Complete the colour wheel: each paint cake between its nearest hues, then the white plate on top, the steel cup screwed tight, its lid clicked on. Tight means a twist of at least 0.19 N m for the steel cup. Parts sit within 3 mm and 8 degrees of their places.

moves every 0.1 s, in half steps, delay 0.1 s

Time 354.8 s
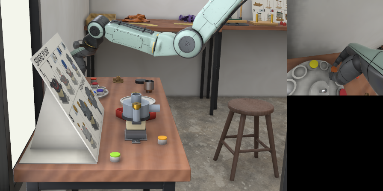C516 R438611664500600500430500572009t520536648i521575650m509554576r486551567e544562617

Rt502509498i501492498
R500500500t500503499i500497499
Rt500499500i500501500
hold
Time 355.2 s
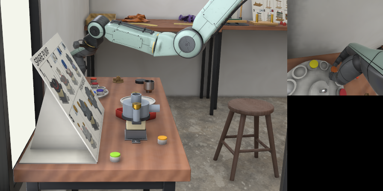C516 R439611664500600500430500572011t520535648i521577650m509554576r486551567e544562617

R500500500t500499500i500501500
R500498500t500499500i500501500
R500494500t500497500i500503500
R500488500t500493500i499508500m500499504r500499504
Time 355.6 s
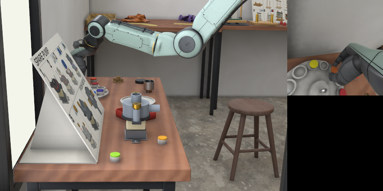C516 R439610664500600500430500572013t520533648i521578650m509554576r486551567e544562617

R498476507500496500500t500492500i499508500m500499507r500499506
R497466516500490500500i499506500m500500507r500499506
R497474533498480501500m499500507r500499507
R494488549498472501500m499500507r500499506
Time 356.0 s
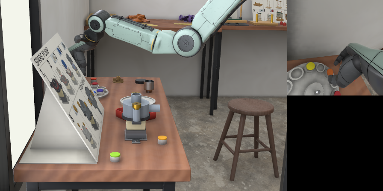C516 R438605667500600500425500566025t520526648i520587650m508553584r487550574e543560620

R493500558500468500500m500500503r500499505
R493506558500468500500m500500503
R494512553500470500500
R494512549501474502500
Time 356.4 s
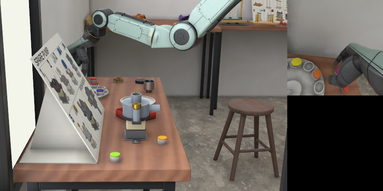C516 R437606680500600500411500546025t520525648i520587650m508553588r487549579e541555629

R495512544501482502500m500500501
R497510537500490500500
R497506522
hold
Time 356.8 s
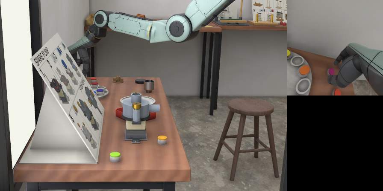C516 R436608687500600500407500537025t520525648i520587650m508552589r487549579e539551635

hold
hold
hold
R500514500t500501501i500498500
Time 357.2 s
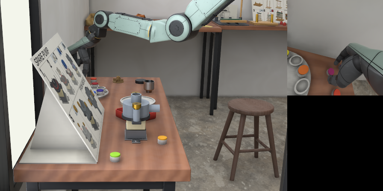C516 R436608687500600500407500538025t520525648i520587650m508552589r487549579e539551635

R500528500t500504501i500495500
R500526500t500508500i501491500
R500516500t500510500i501489500
Rt499505500i500494500
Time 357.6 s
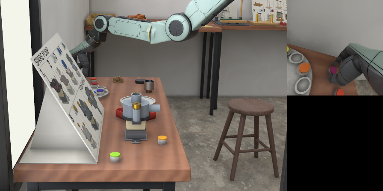C516 R436613687500600500407500538014t520532649i521579650m508553589r487549579e539551635

R500502500t499504500i500495500
Rt500501499i500497499
Rt501506498i501493498m500500499r500500499
Rt502511497i502489497m500500496r500500496
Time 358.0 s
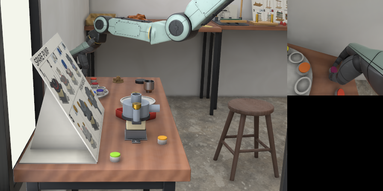C516 R436613687500600500407500538010t520534648i521575650m508553589r487549579e538551635

Rt502513497i502488497
R501496497t501513497m500500496r500500496
R504478494500496500500m500500496r500500497
R512460487500490500500m500500496r500500497
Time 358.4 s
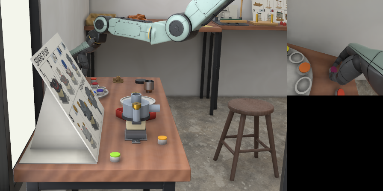C516 R436612687500600500407500537009t520535648i521575650m508553584r487549574e539551635

R529456470500480500500m500500496r500501497
R548462450498472501500
R557472441498468501500i502488496m500500496r500501497
R558482438499464498500
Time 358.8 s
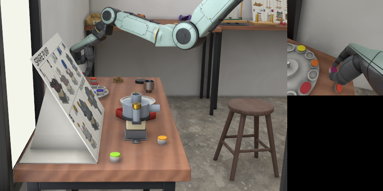C516 R445603677499600501402499519009t519535648i521575650m508553579r487550571e548560630

R558492438499464498500m500500497r500501497
R560498437497464499500m500501498
R559506440497466499500
R552514445497472499500
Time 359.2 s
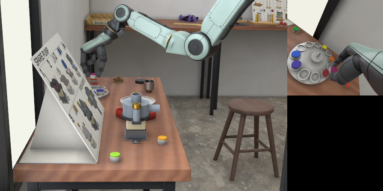C516 R458602664499600501400499492009t519535648i521575650m508554576r487551568e558567625

R538524458497482497500
R523532475499490496500
R510524488499494498500
hold
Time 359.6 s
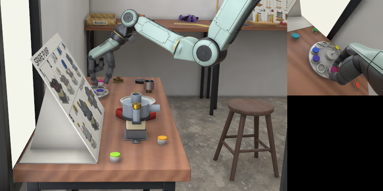C516 R464608657500600500402500483010t519535648i521575650m508554576r487551568e563570621

hold
hold
R500502500
R500506500
R500508500
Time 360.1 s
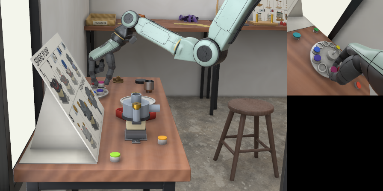C516 R464608657500600500402500483010t519535648i521575650m508554576r487551568e563570622

R500508500t502512497i501488497r500501499
R500508500
R500508500
R500508500
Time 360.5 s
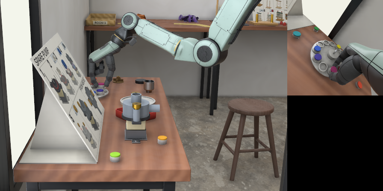C516 R464610657500600500402500483010t520535648i521575650m508554576r487552567e563570621

R500506500
R500504500
hold
hold
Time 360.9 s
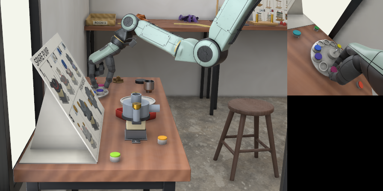C516 R463611657500600500402500483010t520535648i521575650m508554576r487552567e563570621

Rt501507498i501493498
R502500499t500501500i500499500
Rt500499500i500501500
hold
Rt500499500i500501500
R500500500t500499500i500501500
R500496500t500495500i499505500
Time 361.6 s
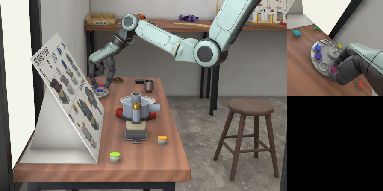C516 R464611657500600500402500483013t520533649i521577650m508554576r487552567e563571621

R499488498t500492500i498510499m500498504r500498505
R500474487i499511499m500497506r500496508
R500462472500498500500i499506500m500501508r500498509
R503458445500494500500t500499500i500501500m500500508r500499507
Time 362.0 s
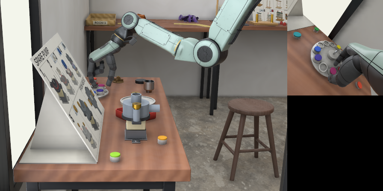C516 R464607655500600500402500483024t519526649i519587649m508551581r487549573e563571620

R508458423500492500500m500501507r500500505
R514458410500490500500i500499500m500499504
R518458404500490500500m500500502
R519460401500490500500
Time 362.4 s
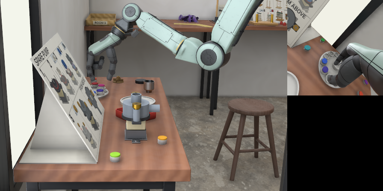C516 R466597638499600501403499476025t519525649i519587650m508552588r487548579e566573613

R517464402499490498500
R512466400499488498500
R509472397499488498500
R506478395499488498500
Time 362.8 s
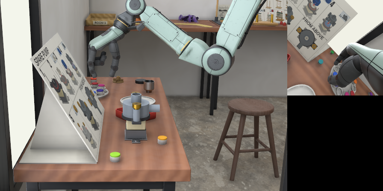C516 R469589616499600502405500469025t519525649i519587650m508552589r487548579e568575606

R504482394498488501500
R504488394498490501500
R504494394497490499500
R504498394497490499500
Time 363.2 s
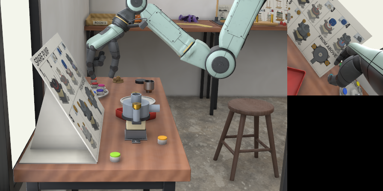C516 R470586593499600502408500461025t519525649i519587650m508552589r487548579e568575600

R504500394498490501500
R504502394500490500500
R506504395500490500500
R506506395498490501500
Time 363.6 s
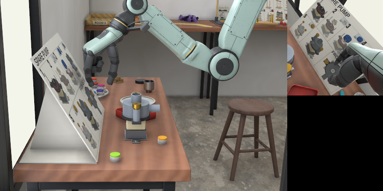C516 R471586570499600502411500454025t519525649i519587650m508552589r487548579e568575593

R506508395498490501500
R508510395498490501500
R510512394498490501500
R511514396498490501500
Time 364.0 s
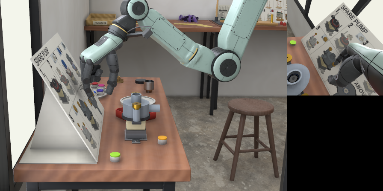C516 R472588546499600502415500448025t519525649i519587650m508552589r487548579e566574586

R513518397497488499500
R516522398497488499500
R519528401496488501500
R526536407496488501500
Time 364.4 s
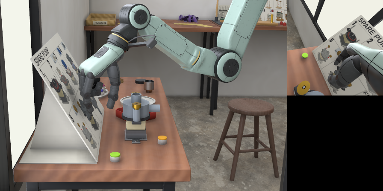C516 R475593523500600501419501441025t519525649i519587650m508552589r487548579e566573579

R532542412498488501500
R534546424498490501500
R535546438498494501500
R528542456497496499500
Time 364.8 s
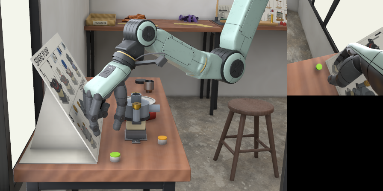C516 R482602505500600501424500435025t519525649i519587650m508552589r487548579e569573575

R521532469
R512518485498498501500
R503506497
hold
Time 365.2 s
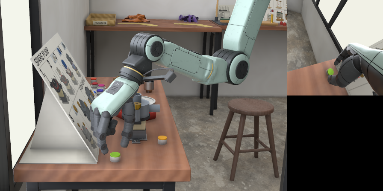C516 R486608499500600500426500433025t519525649i519587650m508552589r487548579e570573574

hold
R500516500t500502500i500498500
R500528500t500505500i500495500
R500526500t500509500i501492500
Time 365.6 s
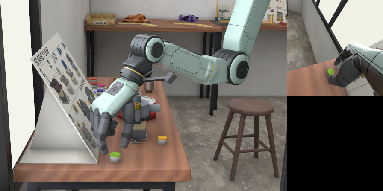C516 R486610499500600500426500433023t519526649i520586650m508552589r487548579e571574575

R500516500t500511500i501490500
Rt500501500i500498500
R501502502t501505499i501494499m500500499r500500499
Rt501509497i502490497m500500496r500500496
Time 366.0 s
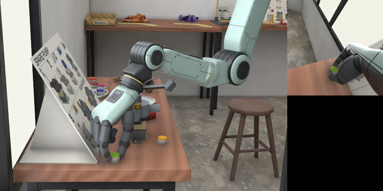C516 R486613499500600500426500433012t519534649i520579650m508552589r487548579e571574575

Rt501513497i502487497
Rm500500496r500500496
Rm500500496r500500497
R498496501m500500496r500500497
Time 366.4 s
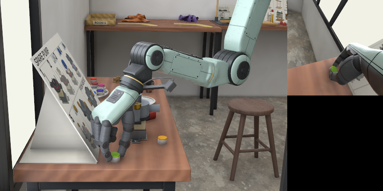C516 R486613499500600500426500433008t520536648i521576650m508552584r487548575e571574575

R496478508m500500496r500501497
R494456517500502500500
R484444542m500500496r500501497
R475442567500502500500
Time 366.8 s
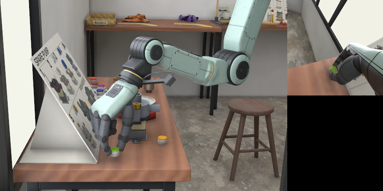C516 R485607502499600500425499434008t520536648i521576650m509552580r487549571e570574576

R470446581500504500500m500501497r500501497
R469452590501504497500
R471458594501504497500
R471460596502506499500m500501499r500501499
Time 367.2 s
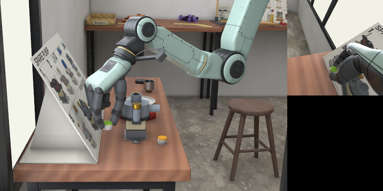C516 R478596520500600499423499436009t519536648i521576650m509553576r487550568e568574581

R473464600502506499500
R475466601500504500500
R478468602500504500500
R480472603502504499500
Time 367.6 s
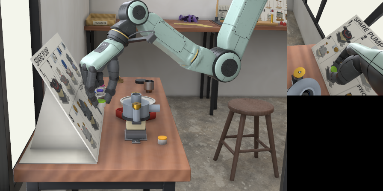C516 R473588542499600499421499439009t519536648i521576650m509554575r487551567e565574588

R480474603502506499500
R483476604501506497500
R483478604502504499500
R484482606502504499500
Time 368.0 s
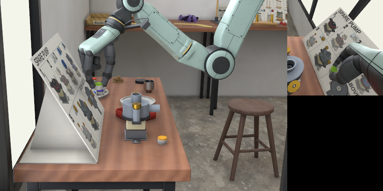C516 R469582565499600499419499442009t519536648i521576650m509554575r487551567e562573595

R484486606502506499500
R483488604502506499500
R480490603502506499500
R478494604502506499500
